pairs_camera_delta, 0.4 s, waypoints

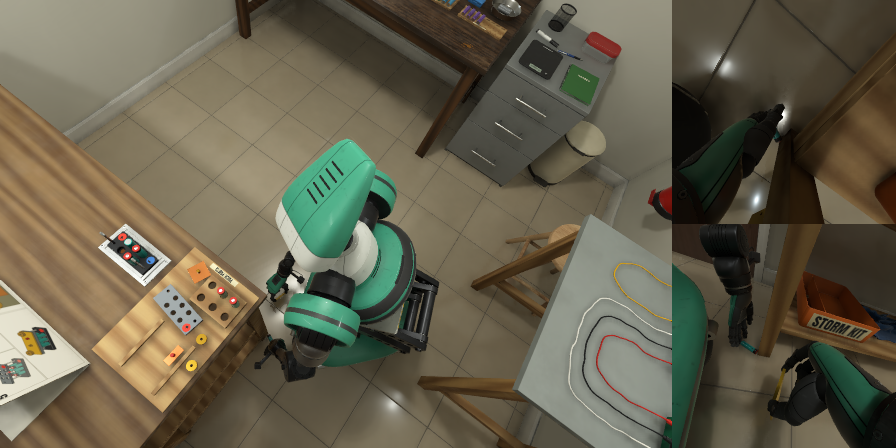R -260 334 1604, 5 60 80, -77 54 -35, 29, tips 16 17 124, 16 77 126, 7 45 63, -10 43 56, -22 42 51. L -338 521 1601, -62 -40 67, -25 -71 -66, 28, tips 55 -104 74, 27 -140 101, 4 -154 101, -18 -145 98, -40 -123 85. Base. Camera 1798, 14 -39 -91

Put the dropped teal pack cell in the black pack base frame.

R: position x=+0 y=+0 z=+0 grip=-15 thumb thumb_x=+2 thumb_y=+27 thumb_z=-6 index index_x=+2 index_y=-27 index_z=-6 middle middle_x=+0 middle_y=+0 middle_z=+0 ring ring_x=+0 ring_y=+0 ring_z=+0 little little_x=+0 little_y=+0 little_z=+0 | L: position x=+2 y=-2 z=+1 rotation rx=+1.0 ry=-1.1 rz=-3.9 grip=-1 thumb thumb_x=+1 thumb_y=+0 thumb_z=+1 index index_x=+0 index_y=-3 index_z=-4 middle middle_x=+0 middle_y=+2 middle_z=+3 ring ring_x=+0 ring_y=+0 ring_z=+0 little little_x=+0 little_y=+0 little_z=+1 | base forward=+0 left=+0 turn_left=+0.0
